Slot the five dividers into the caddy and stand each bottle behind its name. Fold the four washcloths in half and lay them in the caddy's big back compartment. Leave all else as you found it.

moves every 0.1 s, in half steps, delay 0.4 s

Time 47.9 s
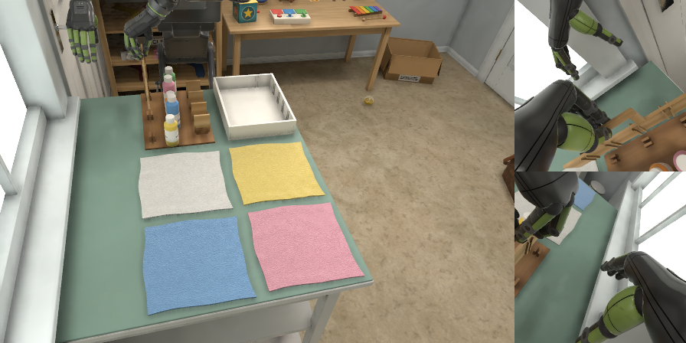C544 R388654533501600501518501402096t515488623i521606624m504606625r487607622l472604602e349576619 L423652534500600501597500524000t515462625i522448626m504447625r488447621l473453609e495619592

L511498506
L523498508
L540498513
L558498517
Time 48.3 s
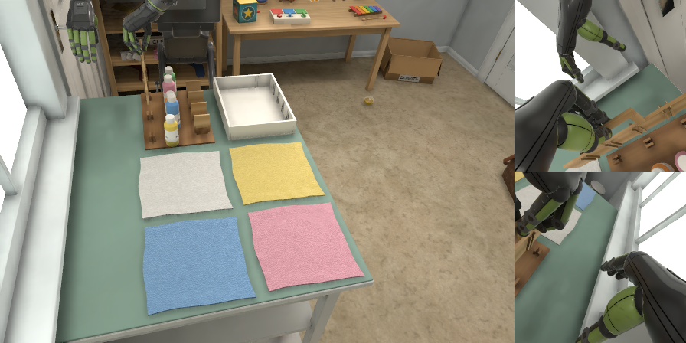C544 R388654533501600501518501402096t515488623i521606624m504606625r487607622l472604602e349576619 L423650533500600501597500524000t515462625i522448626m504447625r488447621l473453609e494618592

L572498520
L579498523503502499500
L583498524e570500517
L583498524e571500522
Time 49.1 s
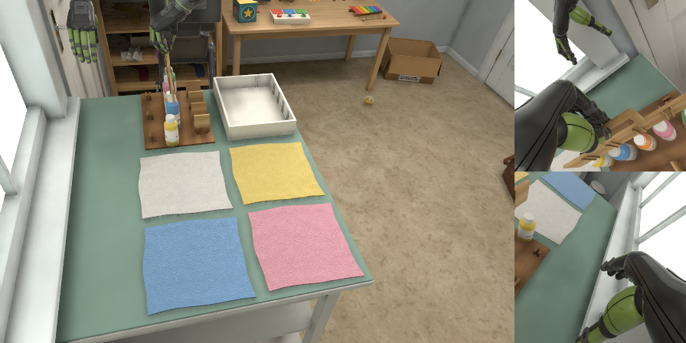C544 R388654533501600501518501402096t515488623i521606624m504606625r487607622l472604602e349576619 L444651539500600501597499523000t515462625i522448626m504447625r488447621l473453609e516619595

L582520521
L581520523
L581520523e552516534
L582520521e548512537
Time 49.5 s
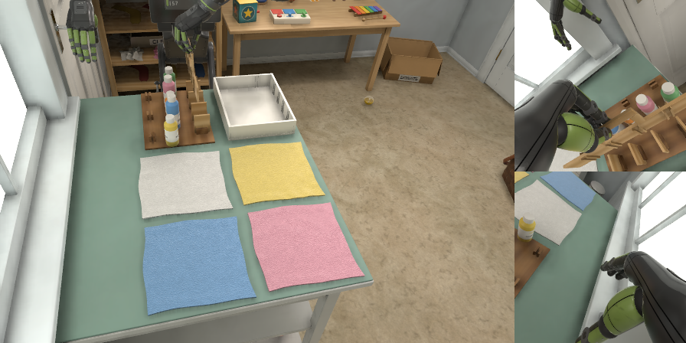C544 R388654533501600501518501402096t515488623i521606624m504606625r487607622l472604602e349576619 L464652544501600502597499523000t515462625i522448626m504447625r488447621l473453609e535622603

L582522521
L579522523i497521490m500505498r500505498
L579522523
L580520521
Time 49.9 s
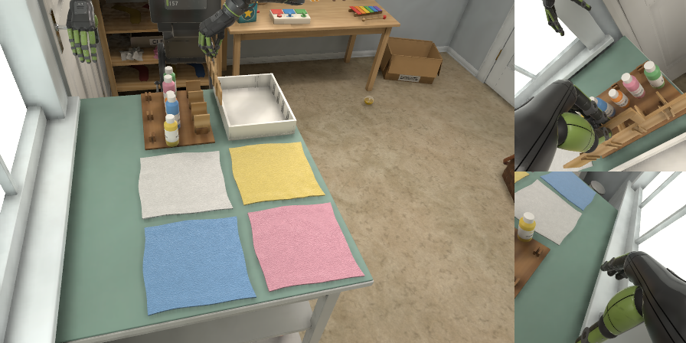C544 R388654533501600501518501402096t515488623i521606624m504606625r487607622l472604602e349576619 L479657547501600502597499523000t515462625i522448626m504447625r488447621l473453609e544626608

L580522521e532512540
L579522523
L573520521
L566518518
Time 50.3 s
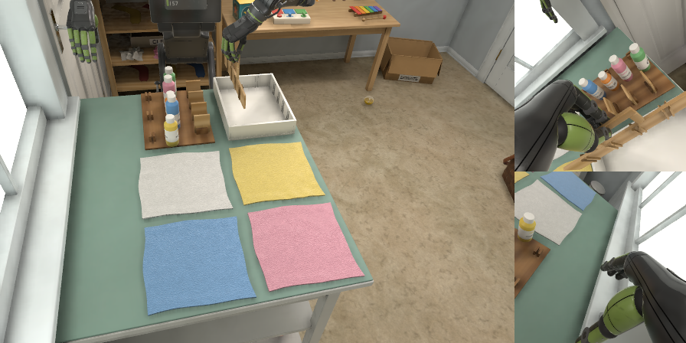C544 R388654533501600501518501402096t515488623i521606624m504606625r487607622l472604602e349576619 L499663552501600502597499523000t516461625i522446627m504446625r487447621l473453609e556631619

L552520515
L540518513
L529516508
L519512507t503467484i497524489m500506497r501505497
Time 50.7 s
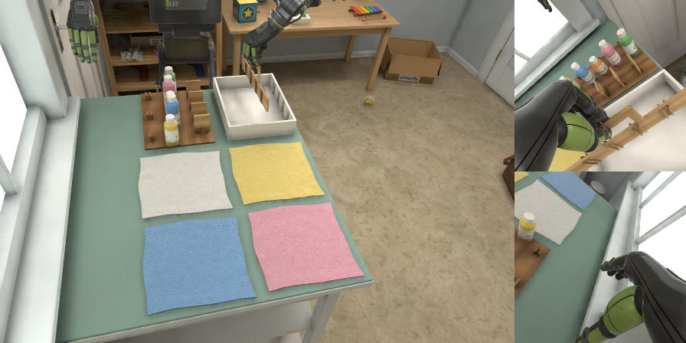C544 R388654533500600501518501402096t515488623i521606624m504606625r487607622l472604602e349577619 L514667556501600502597499523000t516461625i522446627m504446625r487447621l473453609e561633626

L509508503
L505504504
L501500503
hold
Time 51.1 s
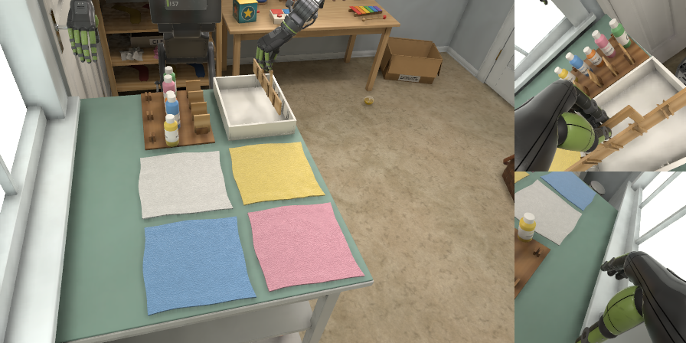C544 R388654533500600501518501402096t515488623i521606624m504606625r487607622l472604602e349577619 L523672558501600502597499523000t516461625i522446627m504446625r487447621l473453609e564636630

hold
hold
hold
L496498501
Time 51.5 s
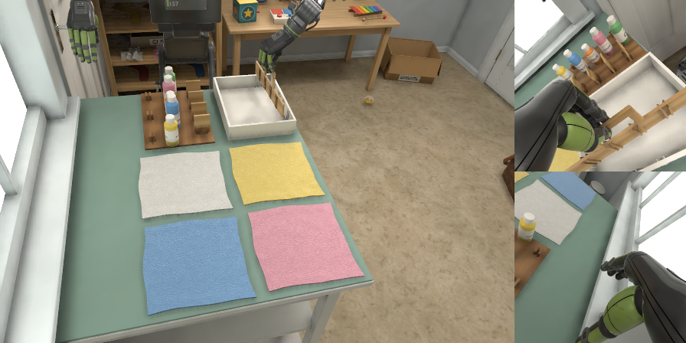C544 R388654533500600501518501402096t515488623i521606624m504606625r487607622l472604602e349577619 L525673558501600502597498523000t516461625i522446627m504446625r487448621l473453609e564637631

hold
hold
L499496504
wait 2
L499498502501502503500
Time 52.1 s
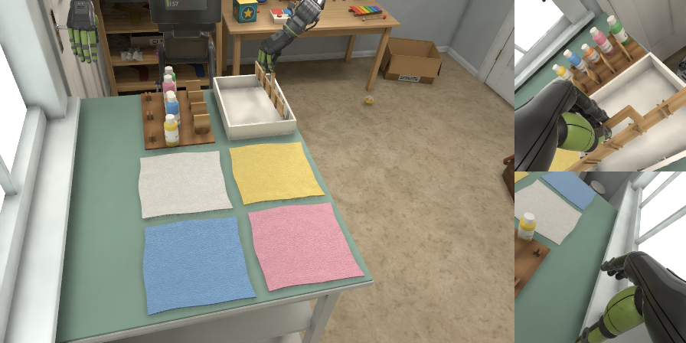C544 R388654533500600501518501402096t515488623i521606624m504606625r487607622l472604602e349577619 L524673558501600502597498523000t516461625i522446627m504446625r487448621l473453609e564637631

hold
L499500502499504502500
L501498503499504502500
L501498503501504504500t502467484m501506497r501504498
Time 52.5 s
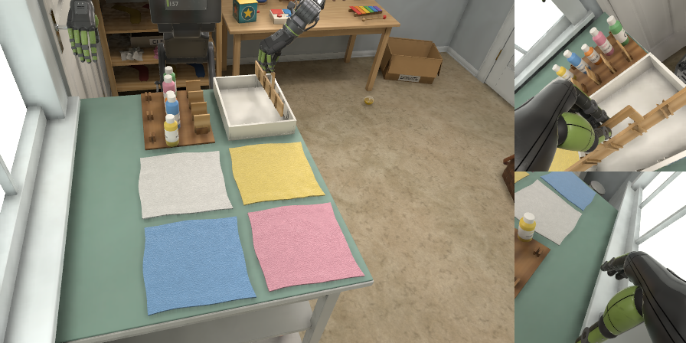C544 R388654533500600501518501402096t515488623i521606624m504606625r487607622l472604602e349577619 L524673558501600502597498523000t516461625i522446627m504446625r487448621l473453609e564637631

L501498503501506504500
L501500503501506503500
L502500501501504503500
hold
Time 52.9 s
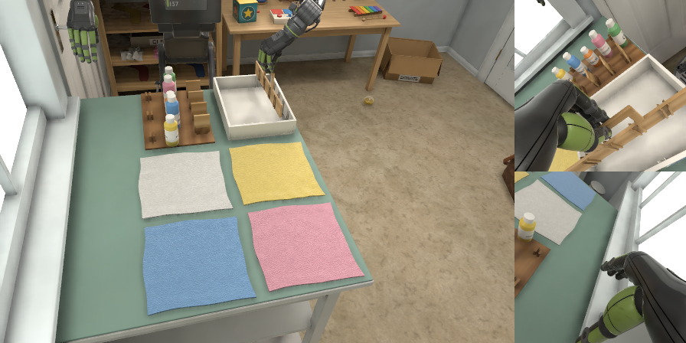C544 R388654533500600501518501402096t515488623i521606624m504606625r487607622l472604602e349577619 L525674558499600502598500521000t516461625i522446627m504446625r487448621l473453609e564637631

L499498502499502502500
L499496504499502502500
Le500494500
hold
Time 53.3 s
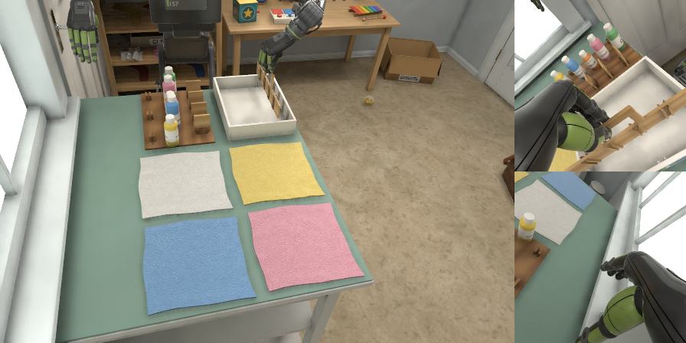C544 R388654533500600501518501402096t515488623i521606624m504606625r487607622l472604602e349577619 L525674558496600503599503517000t516461625i522446627m504446625r488447621l473453609e563638630

hold
L499500502
hold
L499498502
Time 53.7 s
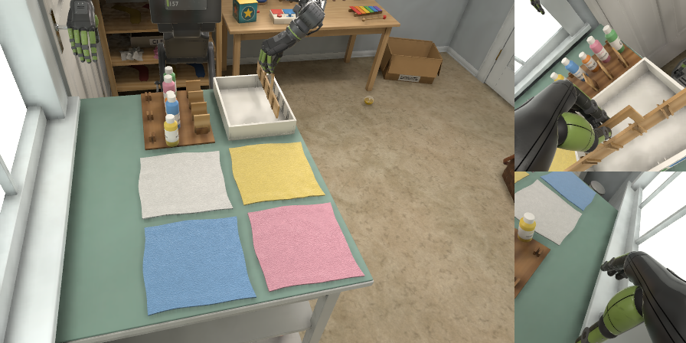C544 R388654533500600501518501402096t515488623i521606624m504606625r487607622l472604602e349577619 L525674559495600503599504516000t516461625i522446627m504446625r488447621l473453609e563638630

L501498503
L501500504497500501500t502468484i497525488r500503498l501500500
L502502505496498501500
L502504505496498501500
L501506503
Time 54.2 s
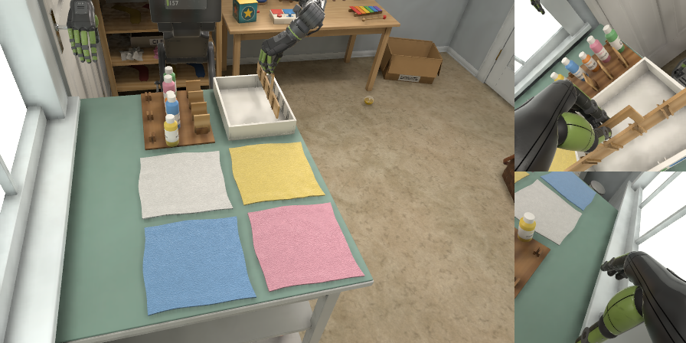C544 R388654533500600501518501402096t515488623i521606624m504606625r487607622l472604602e349576618 L525674559495600503599504516000t516461625i522446627m504446625r488447621l473453609e563638630

L499508502
L499508502498500499500
L499508502
L499510502i498524489r501503499l499499500
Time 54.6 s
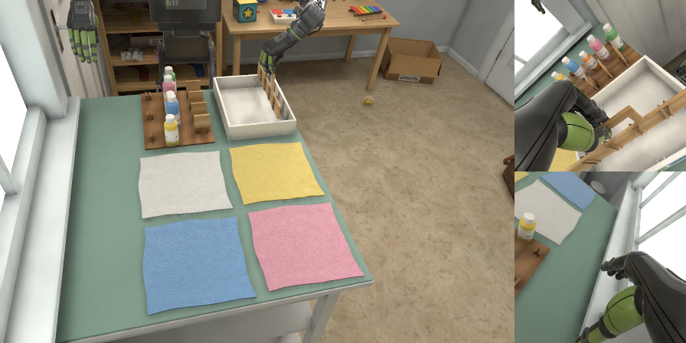C544 R388654533500600501518501402096t515488623i521606624m504606625r487607622l472604602e349576618 L526675559495600501598505517000t516461625i521446627m504446625r487447620l474453609e564638631

L499510502
L500512500
L501516498
L501518498
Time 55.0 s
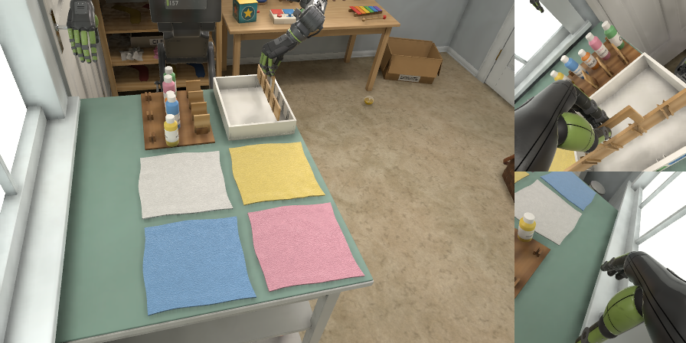C544 R388654533500600501518501402096t515488623i521606624m504606625r487607622l472604602e349576618 L526677559495600500598505517000t516461625i521446627m504446625r487447620l474453609e565639632

L503520497
L504520495
Lt500467484m500505498l496498501
L505516493
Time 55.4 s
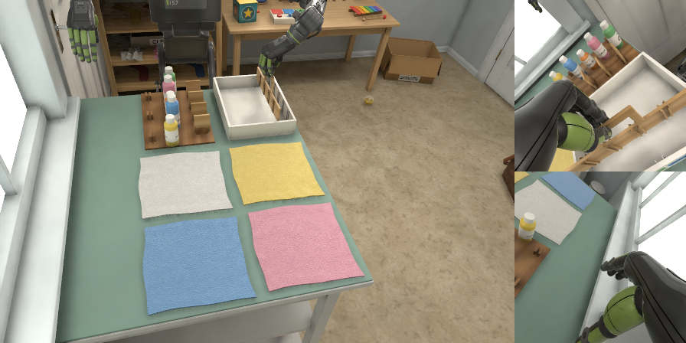C544 R388654533501600501518501402096t515488623i521606624m504606625r487607622l472604602e349576618 L525679560495600498599505516000t516461625i521446627m504446625r488447620l475453608e565640633

hold
hold
L505510493506498502500
L507508494508498503500l494498502
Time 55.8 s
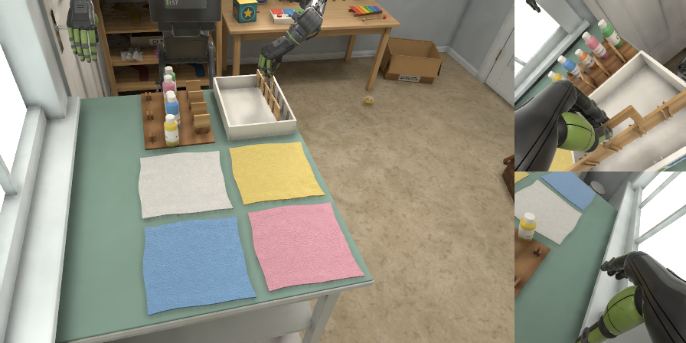C544 R388653534501600501518501402096t515488623i521606624m504606625r487607622l472604602e349576618 L525680560495600497599505515000t517462625i521447627m504447625r488448620l476453607e565641633

L507504494508500503500
L505500493508500503500
L498486499507500505500t500468484m501506497l501501500
L499482504505500504500
L498486506
L499494504502502501500
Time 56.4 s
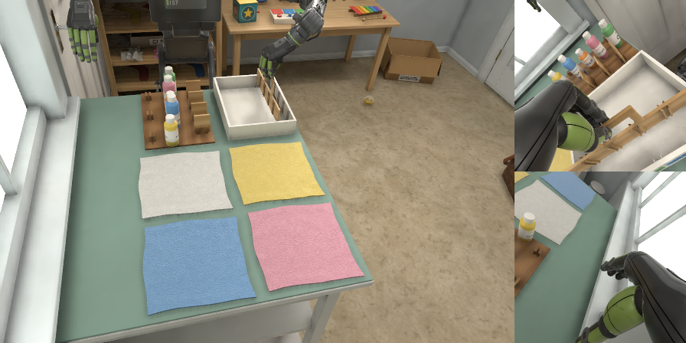C544 R388654533500600501518501402096t515488623i521606624m504606625r487607622l472604602e349576618 L526681559494600499599506516000t516461625i521446627m504446625r488447620l472452609e565641632

L500502500
L500508500502500501500
L499508502
L499508504
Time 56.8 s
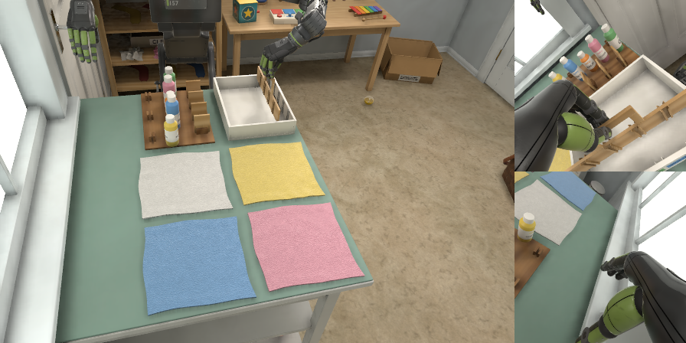C544 R388654533500600501518501402096t515488623i521606624m504606625r487607622l472604602e349576619 L526679559492600502598508515000t516461625i521446627m505447625r488447620l473452609e564641631

L499506504
L499504504
hold
hold
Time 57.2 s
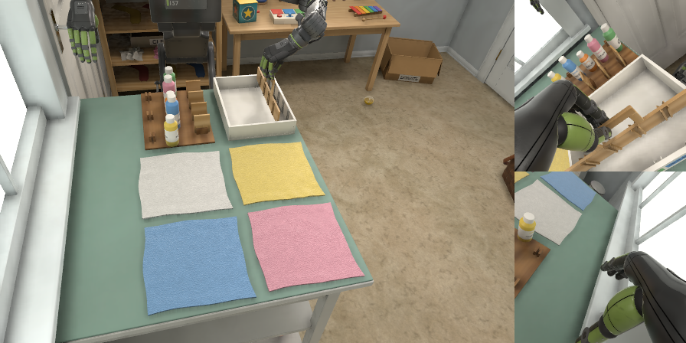C544 R388654533500600501518501402096t515488623i521606624m504606625r487607622l472604602e349576618 L526680559491600503598508515000t516461625i521446627m505447625r488447620l473452609e564641630

hold
L499502504
L499504504
L499508502m500505498r500501500
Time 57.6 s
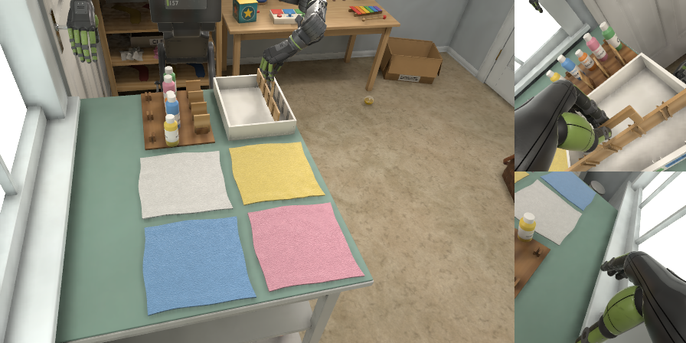C544 R388654533500600501518501402096t515488623i521606624m504606625r487607622l472604602e349576619 L526682559491600503598508515000t516461625i521446627m505447625r488447620l473452609e564642631

L499512504
L499514504e500502500
L499514502
L499514502m500505497r500503499
L499514504
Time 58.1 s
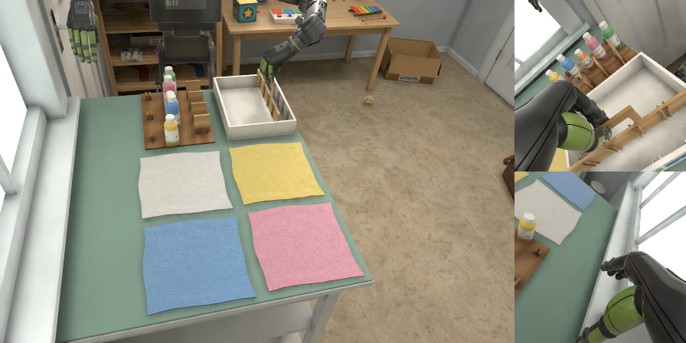C544 R388654533500600501518501402096t515488623i521606624m504606625r487607622l472604602e349576618 L526683559491600503598508515000t516461625i521446627m505446625r488447621l473452609e564643631

L499512504
L499512502
L499510502
L501508504
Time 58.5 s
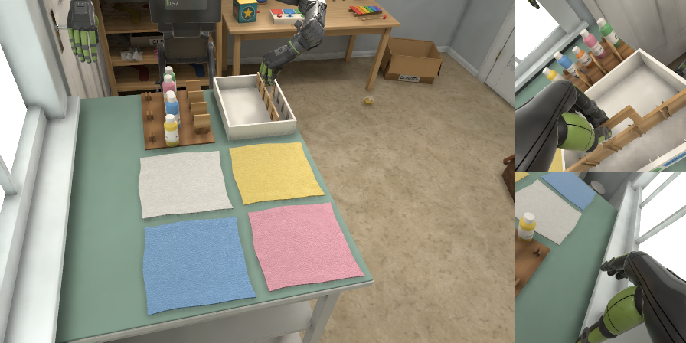C544 R388654533500600501518501402096t515488623i521606624m504606625r487607622l472604602e349576619 L526686559491600503598508515000t515461625i521446627m505446625r488447621l473452609e564643631

L501508504
L501508503
L501508503
L501508503
